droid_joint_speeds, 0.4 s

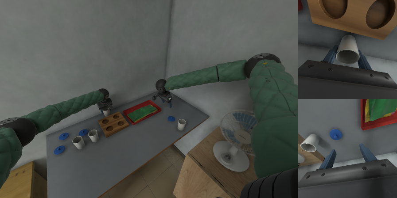R joints 101 55 -124 100 -106 75 -54, 796 -465 147, 8 -33 -94, 97 23 1, 74. L joints 76 12 -94 56 68 -69 63, 1020 8 50, 25 6 -97, -23 97 0, 58. Torso joints 853. Base. Camera 150 -39 743, 75 -31 -58, -38 -92 0

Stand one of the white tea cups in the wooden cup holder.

[0.00, 0.00, 0.00, 0.00, 0.00, 0.00, 0.00, 0.33, 0.02, 0.01, 0.01, 0.02, 0.00, -0.02, 0.01, 0.50, 0.000, 0.000, 0.000, 0.000]
